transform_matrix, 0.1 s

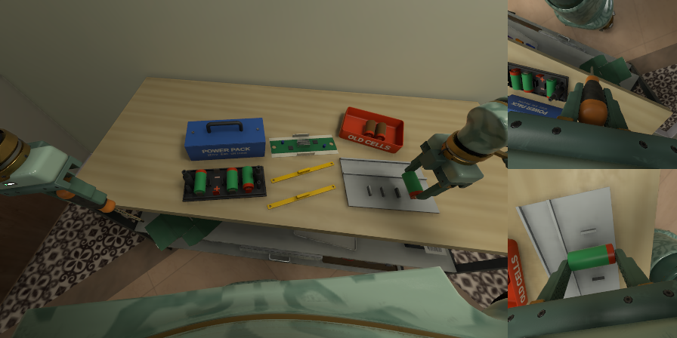R 346 -442 83, 0 0 -100, -99 13 0, 68. L 319 285 185, 0 -20 -98, 7 98 -20, 29. Base. Camera 142 -6 521, 54 -5 -84, -9 -100 0
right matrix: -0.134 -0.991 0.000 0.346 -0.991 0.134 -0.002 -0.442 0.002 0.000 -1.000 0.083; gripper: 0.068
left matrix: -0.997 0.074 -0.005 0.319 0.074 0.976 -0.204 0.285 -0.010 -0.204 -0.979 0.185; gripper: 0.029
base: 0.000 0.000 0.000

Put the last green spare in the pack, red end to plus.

right matrix: -0.124 -0.992 0.000 0.354 -0.992 0.124 -0.001 -0.398 0.001 0.000 -1.000 0.101; gripper: 0.058
left matrix: -0.997 0.074 -0.005 0.320 0.074 0.976 -0.205 0.285 -0.010 -0.205 -0.979 0.185; gripper: 0.000
